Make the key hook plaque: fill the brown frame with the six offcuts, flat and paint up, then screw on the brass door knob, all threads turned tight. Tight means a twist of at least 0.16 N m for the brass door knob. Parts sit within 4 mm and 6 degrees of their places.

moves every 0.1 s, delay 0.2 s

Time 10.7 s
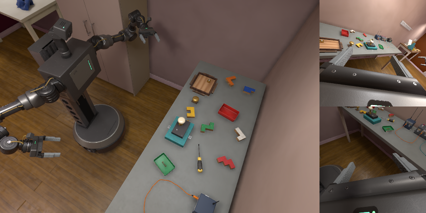C556 R369744346583552519540467415110e259724368 L490714537543515411414477454110e438756620

hold
R500499500 L500499500
R500496500e500496500 L500496500e500496500
R500491500e500491500 L500491500e500492500
R500487500e500486500 L500487500e500487500
R500484500e500483500 L500484500e500484500
R500480500e500481500 L500480500e500480500
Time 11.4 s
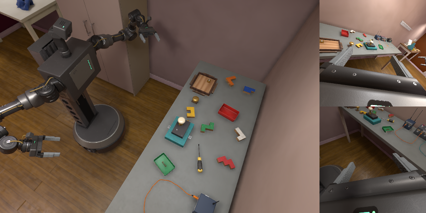C556 R369741346583552519540467415110e259721368 L490712537543515411414477454110e438753620

R500476500e500479500 L500476500e500476501
R500476500e500479500 L500475500e501476501
R499480500e500481500 L500479500e500480500
R500479500e500480500 L500479500e500479500
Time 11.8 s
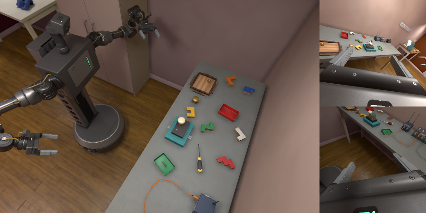C556 R369732346583552518540467415110e259712368 L490703537543515411414477454110e438743620

R500479500e500480500 L500480500e500480500
R500481500e500481500 L500482500e500482500
R500482500e500482500 L500483500e500483500
R500482500e500482500 L500482500e500482500
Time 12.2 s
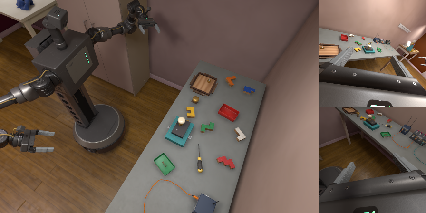C556 R369723346583552518540467415110e259704368 L490694537543515411414477454110e438735620

R500482500e500482500 L499481500e500482500
R500481500e500482500 L499481500e500481500
R500482500e500482500 L500483500e499483500
R500482500e500481500 L500482500e499482500
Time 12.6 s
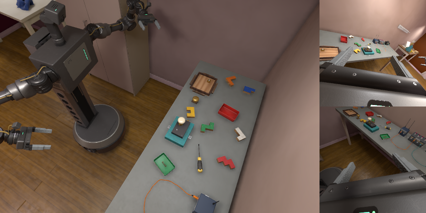C556 R369714345583552518540467415110e259696368 L490685537543515411414477454110e438727620

R500480500e500480500 L500480500e500480500
R500479500e500480500 L500479500e500479500
R500480500e500480500 L500480500e500480500
R500480500e500480500 L500480500e500480500
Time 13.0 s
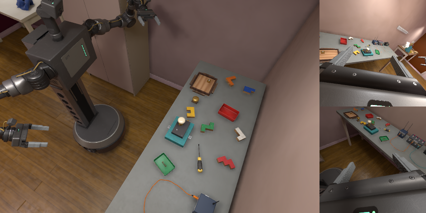C556 R369707345583552518540467415110e259688368 L490678537543515411414477454110e438719620

R500481500e500480500 L500481500e500481500
R500481500e500480500 L500481500e500481500
R500481500e500480500 L500481500e500481499
R500478500e500479500 L500478500e500478500
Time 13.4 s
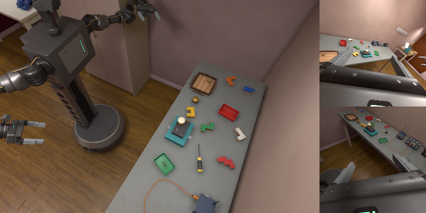C556 R369698345583552519540467415110e259679368 L490669537543515411414477454110e438710620

R500478500e500479500 L500478500e500479500
R500479500e500479500 L500478501e500479500
R500480500e500479500 L500480501e500480500
R500480500e500480500 L500480500e500480500
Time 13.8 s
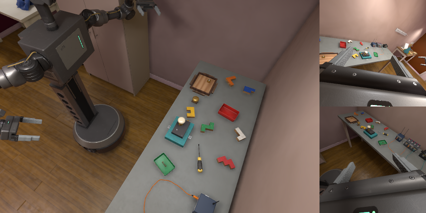C556 R369690345583552518540467415110e259670368 L490661537543515411414477454110e438702620

R500481500e500481500 L500481500e500481500
R500480500e500481500 L500480500e500480500
R500480500e500480500 L500481500e500481500
R500481501e500481500 L500481500e500481500
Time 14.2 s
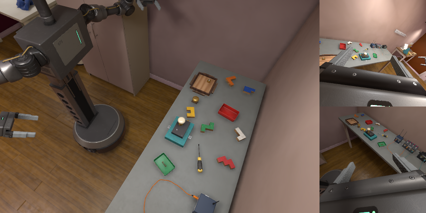C556 R369681345583552518540467415110e259662368 L490652537543515411414477454110e438693620

R500481500e499481501 L500481500e500481500
R500482500e500482500 L500482500e500482500
R499484500e499483500 L500484500e499484499
R500487500e499483501 L500487500e499487498
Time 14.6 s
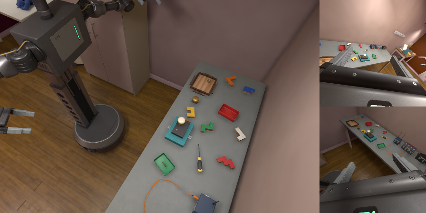C556 R369672345583552518540467415110e259654368 L490643537543515411414477454110e438685620

R500492500e499488501 L500492500e499492499
L500496500
hold
R500499500 L500499500
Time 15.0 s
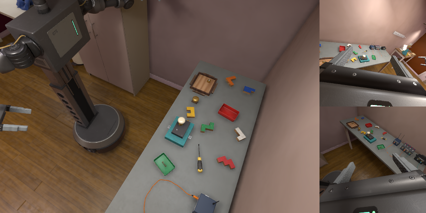C556 R369669346583552519540467415110e258649368 L490640537543515411414477454110e438682620

hold
hold
B500500497
B500500485
B500500468
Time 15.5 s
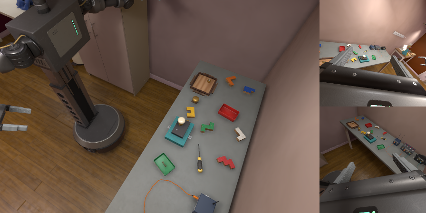C556 R369669346583552518540467414110e258649368 L490640536543515411414477455110e438681619

R498500499 L500500498 B500500459
B500500464
R499500499 B500500481
R502499501 L500499502 B503500496
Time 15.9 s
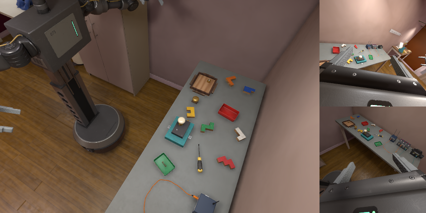C556 R353669343585552510531467411110e245649377 L494640520533515407410477464110e450682609

B509500501
B516500500
B524500500
B531500499
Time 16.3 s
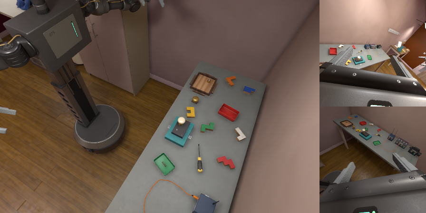C556 R356668342585552509530466411110e248649376 L498639518533515407409477464110e454681606

B538500499
B544500498
B549500498
B555500498
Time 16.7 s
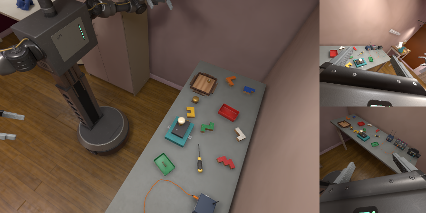C556 R369669334585552509530467410110e261649369 L511639510533515407409477465110e468681598

B560500498
R502501498 B563500497
B566500497
B570500497
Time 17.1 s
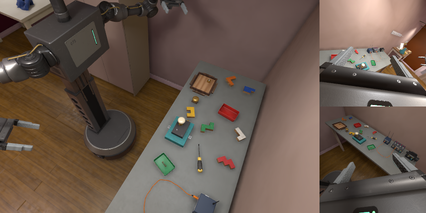C556 R390668322585552508529467410110e283649358 L534640497532515406409477465110e491681586

B571500497
B571500497
B571500497
B571500497
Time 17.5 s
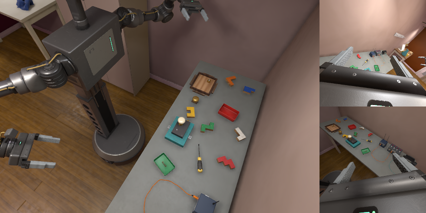C556 R420669305585552507528467410110e309649344 L565640479531515406409477466110e519681570

B570500497
B567500497
B565499497
B561499497
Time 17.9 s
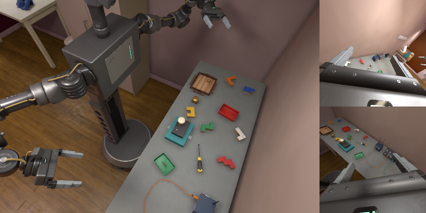C556 R442669292585552507528467410110e335649329 L588640465530515406409477467110e547681554

B556500499
B552500501
B546500499
B540500498
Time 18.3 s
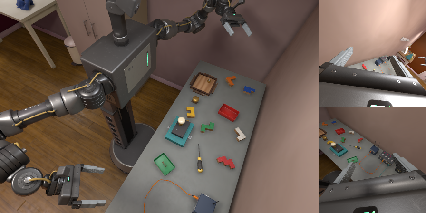C556 R463669279585552506527467410110e356649318 L610640451530515406408477467110e569681541

B534500499
B526500499
B519500499
B512500500
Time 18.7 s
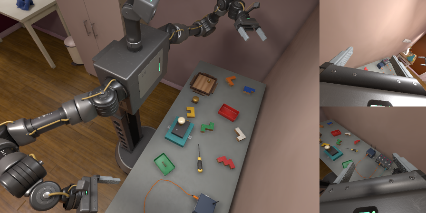C556 R476669271585552506527467410110e368649311 L624640442529516406408477468110e583681533

hold
hold
hold
hold
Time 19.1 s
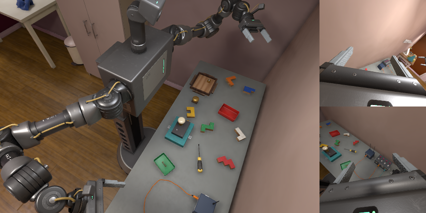C556 R477669270585552506527467410110e371649309 L626640441529515406408477468110e586681531

hold
hold
hold
hold
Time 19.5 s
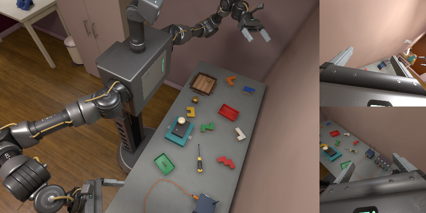C556 R477669270585552506527467410110e371649309 L625640442529515406408477468110e585681532

hold
hold
hold
hold
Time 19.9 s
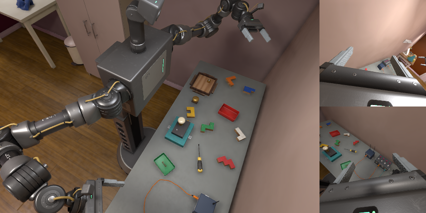C556 R477669271585552506527467410110e371649309 L625639442529515406408477468110e585681531

L501502498500500502500
L502505495499500506500
L504508491498499509500
L506511487498499513500
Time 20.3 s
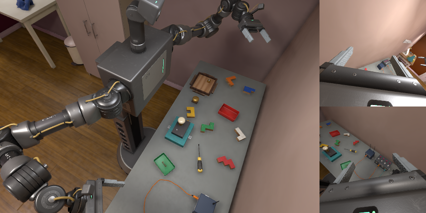C556 R477669271585552506527467410110e371649309 L626640441529516406409473468110e586682531

L507515483498499517500e504501495
L508519480497499521500e505501493
L508523477497498524500e506503491
L508527473497497528500e508504488
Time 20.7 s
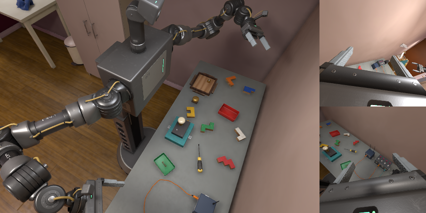C556 R477669270585552506527467410110e371649309 L629648433525520405421447468110e588682528

L508531470498496531500e509504486
L507536467499495533500e509504485
L505540464499494535500e509504484
L503545463500492537500e510503482
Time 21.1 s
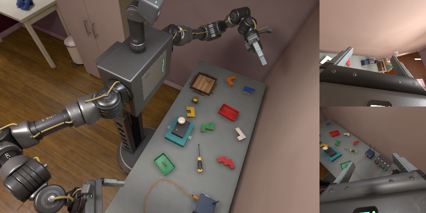C556 R477669271585552506527467410110e371649309 L632662419520528406455417466110e592684522

L501548464502491537500e510503482
L499552464503490538500e510502481
L496556465505488539500e510501480
L494558467506486538500e510500479
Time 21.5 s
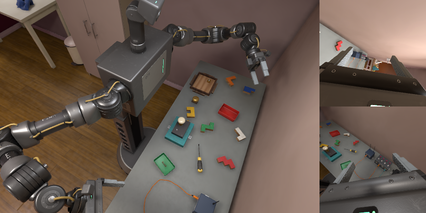C556 R477669271585552506527467410110e371649309 L633683404514539409510408462110e596685514

L492561470507484537500e510500479
L491562474509482535500e510499479
L489564480510481534500e509498479
L489563485511480531500e508497480
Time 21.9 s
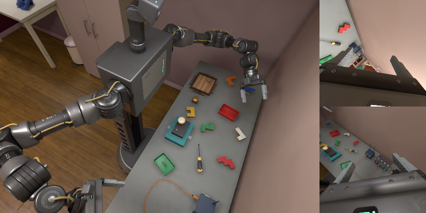C556 R477669270585552506527467410110e371649309 L630706392510553416559429462110e600686505

L489563491512478529500e508497480
L490560496512477525500e507497482
L491559502512477522500e507495482
L493553506511478519500e506494483
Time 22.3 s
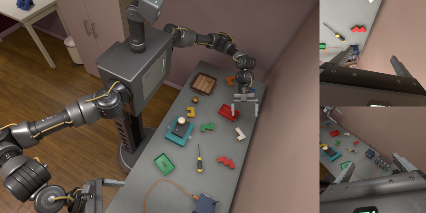C556 R477669270585552506527467410110e371649309 L626732388508570429592467478110e604685497

L496550511511477516500e505495484
L497545514510478513500e505494486
L499541516510479511500e504496487
L501535517509481508500e504495488
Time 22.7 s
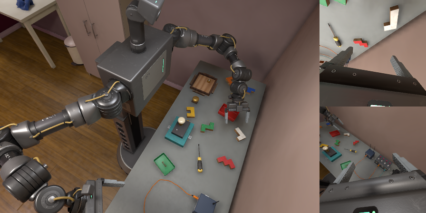C556 R477669270585552506527467410110e371649309 L623754392510582443599492506110e606682490

L503529517507483506500e503495491
L504524517506485504500e503495491
L503520515505487503500e502496493
L503515512504490502500e502496494
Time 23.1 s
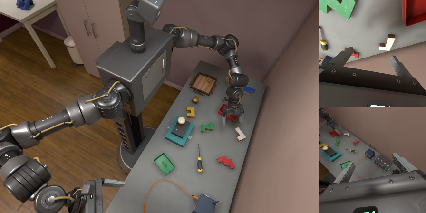C556 R477669270585552506527467410110e371649309 L624767399515589456595500531110e607681486

L502511510503493501500e501498496
L502506506502495501500e501498497
L501503503
hold
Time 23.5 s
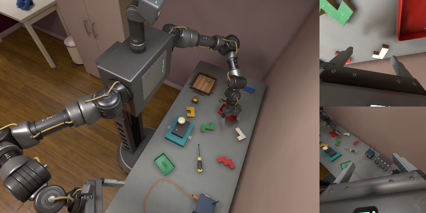C556 R477669270585552506527467410110e371649309 L625772403518591462591500542110e608680484

hold
hold
L508501496500500500460
L516503490500500500460
L526506483500500500460
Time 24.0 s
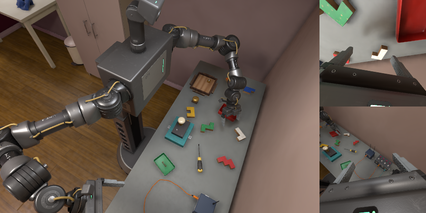C556 R477669271585552506527467410110e371649309 L627773403518591462590500543109e608680483

L534509480500500500460
L535512479500500499464
L532515481e498509463
L521515487
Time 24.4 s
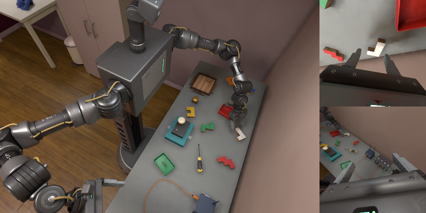C556 R477669270585552506527467410110e371649309 L640776395518591462590500543050e608683472

L511513494
L503509499
hold
hold
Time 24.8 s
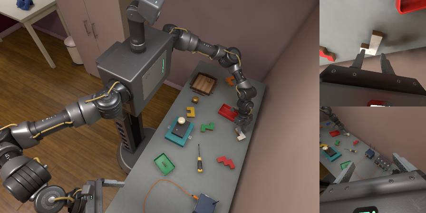C556 R477669270585552506527467410110e371649309 L645782391518591462590500543043e607686463

hold
L500507500
L500515500
L499518500501500501500
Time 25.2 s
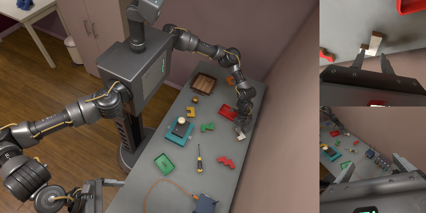C556 R477669270585552506527467410110e371649309 L646784391518591462590500543043e606686463

L500516501
L500509500
hold
hold
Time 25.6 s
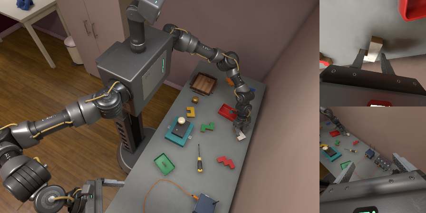C556 R477669270585552506527467410110e371649309 L646789391517591463590500543043e605691460

L500500501500500500471
hold
L500500500
hold
hold
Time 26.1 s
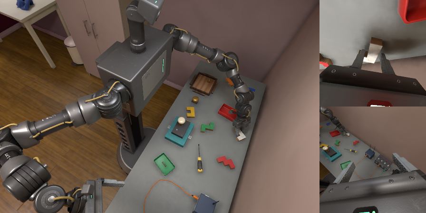C556 R477669270585552506527467410110e371649309 L645789391518591463590500543027e605691460

hold
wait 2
L500490500
L500479501
L498467506501503499500
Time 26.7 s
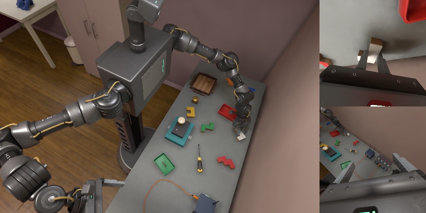C556 R477669270585552506527467410110e371649309 L645789391517591463590500543026e605690461

L493459511503507498500e512467521
L486461523506515497500
L480468535509522496500
L475480543511528496500
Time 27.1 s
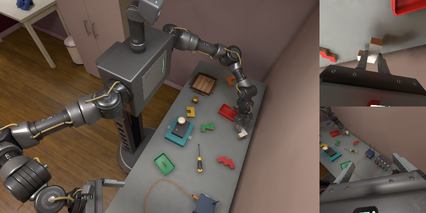C556 R477669270585552506527467410110e371649309 L644775394517592464593497536026e609678470

L473490546512530496500
L472495548512532497500e501478525
L473496547511532497500
L473496547510532498500
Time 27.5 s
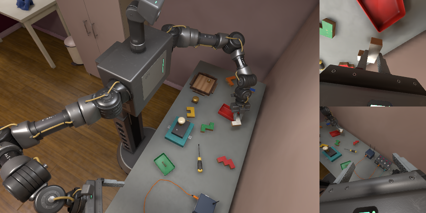C556 R477669271585552506527467410110e371649309 L633767412511596473599488496026e610667483

L472497547510532500500
L471498548509533501500
L472498547508533502500
L472500546508532504500
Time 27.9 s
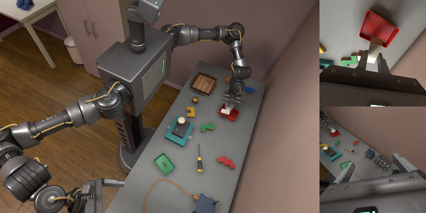C556 R477669270585552506527467410110e371649309 L621765431503599484586489450026e609661494

L473500545507532505500e493499523
L472502546506532506500
L472503546505532508500e490506525
L472503545503532509500
